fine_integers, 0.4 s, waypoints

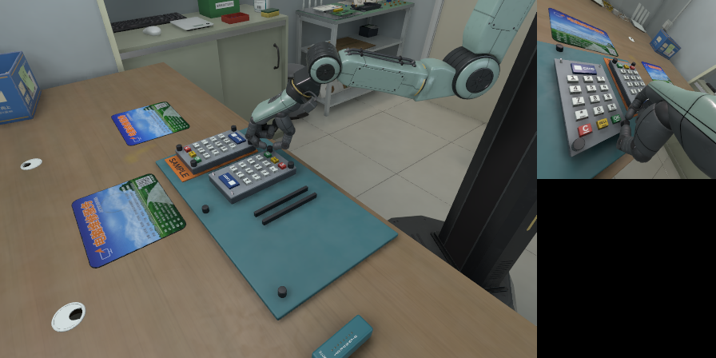R 596 -34 37, -1 0 -100, 94 -34 -1, 5, tips 22 39 129, 24 73 131, 8 53 86, -13 48 77. Base. Camera 656 705 522, -6 -78 -62, -100 9 -2
59589,-3391,3732,-25666,-18063,152,467,2220,3906,12867,2427,7294,13084,828,5272,8585,-1340,4803,7698,0,0,0

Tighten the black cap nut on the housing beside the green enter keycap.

59824,-3415,3848,-21094,-23306,-13,553,2227,3900,12871,2427,7298,13080,828,5265,8985,-1343,4815,7976,3,0,-10
